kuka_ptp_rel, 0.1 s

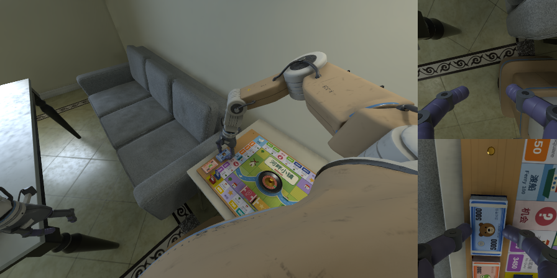R joints 87 37 -123 89 -52 2 -49, 387 -298 36, -2 9 -100, -98 -19 0, 35, tips 0 -26 146, 0 25 146. L joints 98 45 -121 98 -64 1 -127, 384 349 106, 0 0 -100, 1 -100 0, 43, tips 0 30 146, 0 -30 147. Torso joints 534. Base. Camera 87 -37 638, 55 -31 -78, -49 -87 0

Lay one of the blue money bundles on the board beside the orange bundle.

R: PTP_REL {A1 -0.25, A2 -0.11, A3 -0.04, A4 -0.29, A5 0.19, A6 -0.02, A7 -0.14}
R: GRIP(19.8)
L: GRIP(43.6)
